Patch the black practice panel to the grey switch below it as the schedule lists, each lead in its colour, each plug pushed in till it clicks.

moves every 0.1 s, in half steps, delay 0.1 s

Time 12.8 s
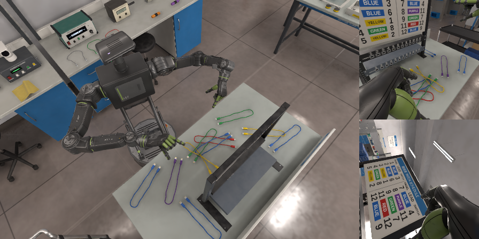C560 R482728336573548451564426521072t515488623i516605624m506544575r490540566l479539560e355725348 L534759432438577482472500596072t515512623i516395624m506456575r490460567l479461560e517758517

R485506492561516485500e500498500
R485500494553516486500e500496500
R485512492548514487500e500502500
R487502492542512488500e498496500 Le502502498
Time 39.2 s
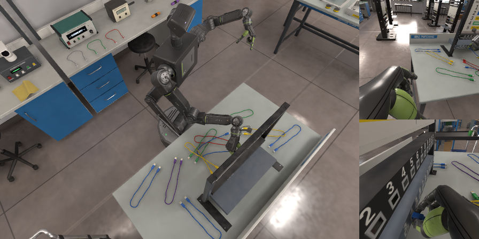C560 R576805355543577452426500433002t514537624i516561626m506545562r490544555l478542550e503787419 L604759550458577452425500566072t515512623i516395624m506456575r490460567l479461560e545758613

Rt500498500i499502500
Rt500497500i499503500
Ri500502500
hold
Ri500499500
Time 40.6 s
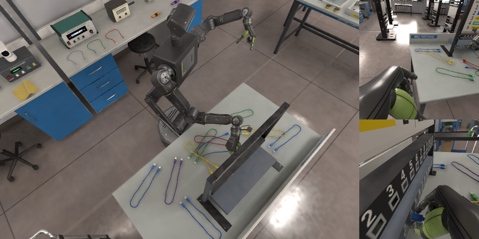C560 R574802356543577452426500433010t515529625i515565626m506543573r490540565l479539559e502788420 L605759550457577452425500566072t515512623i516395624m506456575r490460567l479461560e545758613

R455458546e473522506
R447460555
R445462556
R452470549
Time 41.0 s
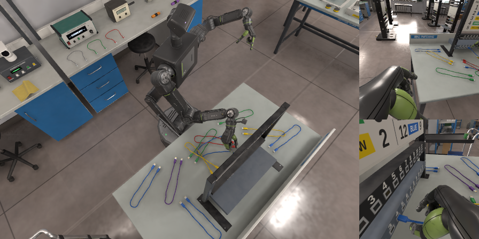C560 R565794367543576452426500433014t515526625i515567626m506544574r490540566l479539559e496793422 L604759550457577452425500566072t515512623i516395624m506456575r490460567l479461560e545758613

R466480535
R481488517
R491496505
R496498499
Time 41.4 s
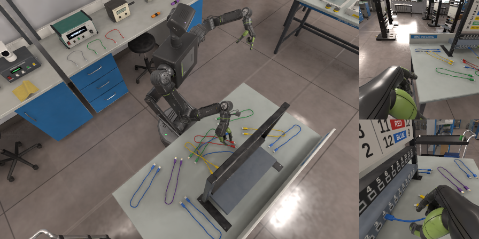C560 R559790373543576452426500433014t515526625i515567626m506544574r490540566l479539559e493795424 L604759550457577452425500566072t515512623i516395624m506456575r490460567l479461560e545757613

R496498499
hold
Rt500499500i499502500
Rt500491501i499512501
Rt500477502i499525501
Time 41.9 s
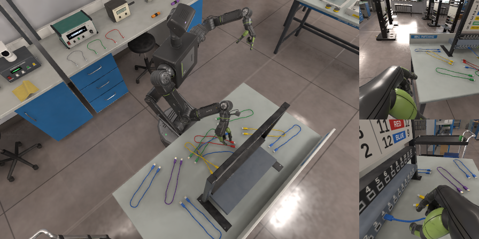C560 R559790373543577452426500433017t515525625i515570626m506544574r490540566l479539559e493795424 L604759550458577452425500566072t515512623i516395624m506456575r490460567l479461560e545758613

Rt501467499i500533498
Rt501470497
Ri501515497
hold
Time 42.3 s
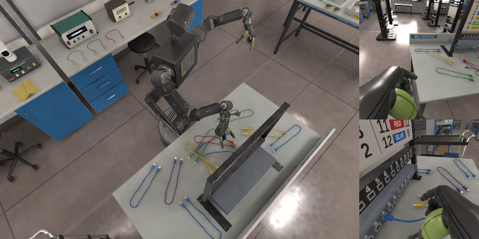C560 R559790373543577452426500433068t515490624i515603624m506544574r490540566l479539559e493795424 L605759550458577452425500566072t515512623i516395624m506456575r490460567l479461560e545758613

hold
hold
R494500499500494500500t500515501i500489502
R490500499502488500500t500516501
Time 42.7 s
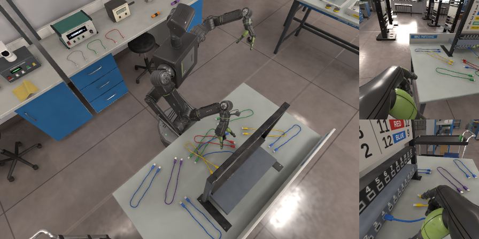C560 R559790373544577453427500432068t516491624i515603625m506544574r490540566l479539559e493796424 L605759550457577452425500566072t515512623i516395624m506456575r490460567l479461560e545758613

R483504495502478502500t500514499i500487501
R479506493501470504500t500509493i500489493e453514479
R475506492503466505500t500511486i500490489e443512475
R475506494503464505500t500510485i501489483e442510479
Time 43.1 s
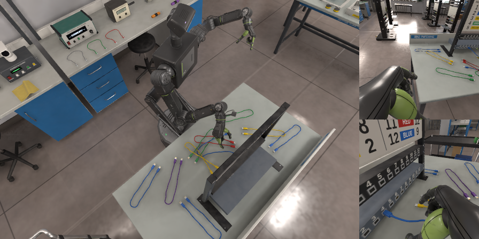C560 R555792373550579464442499418040t516510618i515585620m506544574r490540566l479539559e483798420 L604759550457577452425500566072t515512623i516395624m506456575r490460567l479461560e545758613

R475508494504464503500t501510488i501490487e440510481
R475508494504464503500t501512494i501489493
R475506494503462505500t501508497i501490498
R475506492503462505500t500504499i500495500
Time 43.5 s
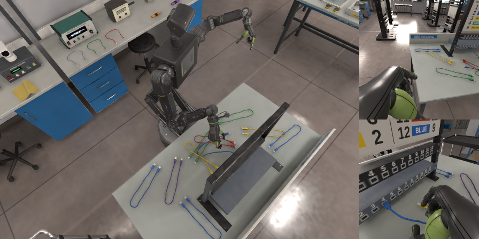C560 R551794373555581480467500406020t517523606i517572608m506544574r490540566l479539559e470800416 L604759550457577452425500566072t515512623i516395624m506456575r490460567l479461560e545758613

R475506492501464504500i500496500
R475506494501464504500i500498500
R477508494501464504500e437486474
R477508492499464504500i500498500
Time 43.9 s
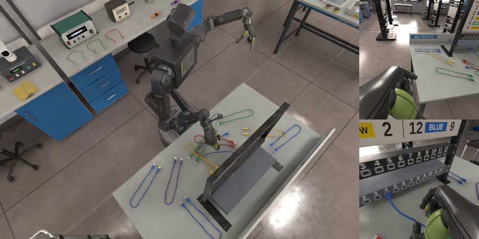C560 R546796372556583496493500400017t517523606i517568608m506544574r490540566l479539559e457798411 L604759550458577452425500566072t515512623i516395624m506456575r490460567l479461560e545758613

R477506492499464506500t501506499i501493498m500500498r500500498l500500499
R477506494501462506500t500502499i500498499m500499500r499500500l501500500
R477506494501462504500t501507498i501495497m500500498r500500498l500500498
R477508494499464504500t500500501i499504501m500500502r500500501l500500501
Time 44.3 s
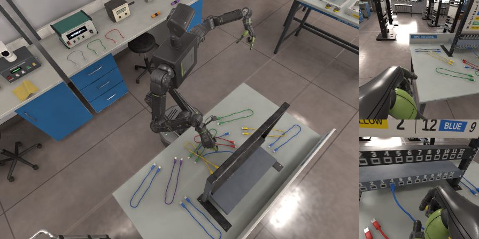C560 R541797372551585511521500402012t517527605i518564606m506543573r490540565l479539559e445794406 L604759550458577452425500566072t515512623i516395624m506456575r490460567l479461560e545758613

R477508494499464504500l500500501
R477508494499464504500
R477506492499464504500
R479506495497462504500t500499500
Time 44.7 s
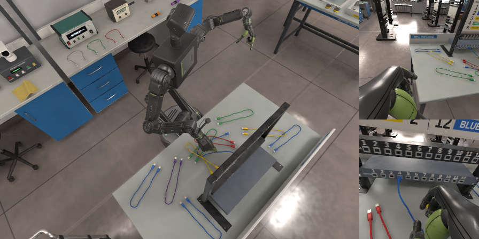C560 R536799371543587523547500412014t517527606i517567607m506543575r490540566l479539560e435787402 L604759550458577452425500566072t515512623i516395624m506456575r490460567l479461560e545758613

R479508495497462504500
R479508495497464504500
R478506497497464504500
R480506497497464504500
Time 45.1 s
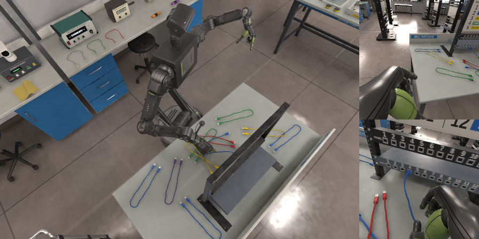C560 R531801371533589531569499428014t517526606i517567607m506543575r490540566l479539560e429780398 L604759550458577452425500566072t515512623i516395624m506456575r490460567l479461560e545758613

R480508497497464504500
R478508497495462503500
R478508497495462503500
R478506497496464501500
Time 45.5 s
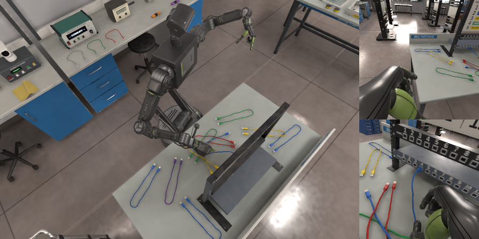C560 R527803370521591536586499450014t517526606i517567607m506543575r490540566l479539560e426774394 L604759550458577452425500566072t515512623i516395624m506456575r490460567l479461560e545758613

R478506497496464501500
R480506497496462501500
R480506499496462501500
R478506499496464501500
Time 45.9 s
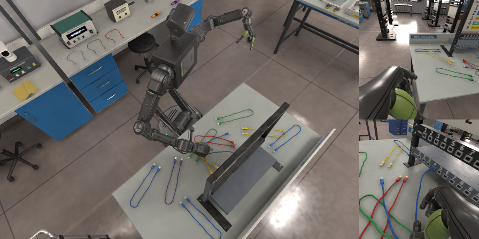C560 R522805370510592537597499475014t517526606i517567607m506543575r490540566l479539560e427772392 L604759550458577452425500566072t515512623i516395624m506456575r490460567l479461560e545758613

R478508499496464501500
R478508497496462501500
R478510499496462501500
R476512498498464500500
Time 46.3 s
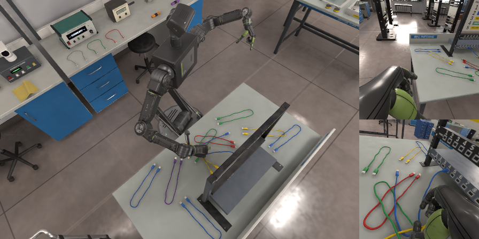C560 R517807369499594535600500503014t517526606i517567607m506543575r490540566l479539560e430771389 L604759550458577452425500566072t515512623i516395624m506456575r490460567l479461560e545758613

R474516498500464500500
R474516498500462500500
R474518498500462500500
R472518498500464500500
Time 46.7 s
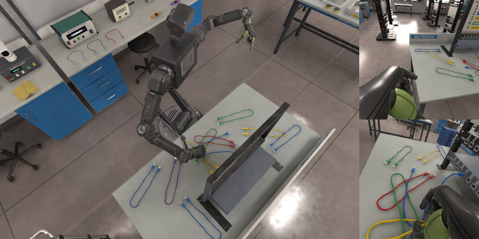C560 R511811369490594533595500530014t517526606i517567607m506543575r490540566l479539560e434771388 L604759550458577452425500566072t515512623i516395624m506456575r490460567l479461560e545758613

R472518500500464500500
R472518500500462500500
R472518498500462500500
R472518498500464500500
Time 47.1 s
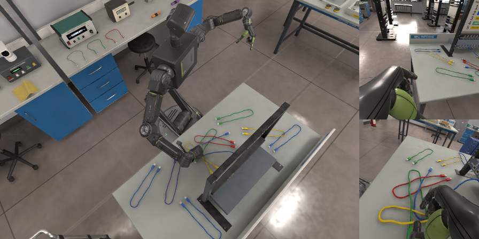C560 R505815368482594528583499555014t517526606i517567607m506543575r490540566l479539560e439771386 L604759550458577452425500566072t515512623i516395624m506456575r490460567l479461560e545758613

R474516498500466500500
R476516500500468500500
R480512499500474502500
R488506500500484502500
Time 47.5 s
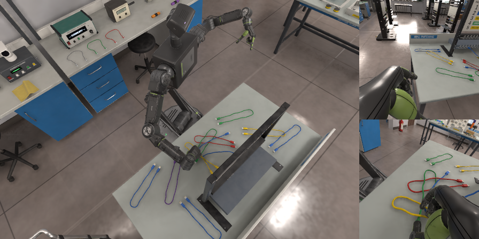C560 R500819368475594523568500573014t517526606i517567607m506543575r490540566l479539560e442771385 L604759550458577452425500566072t515512623i516395624m506456575r490460567l479461560e545758613

R494502499
R496500499500498500500
R498498500
hold
hold
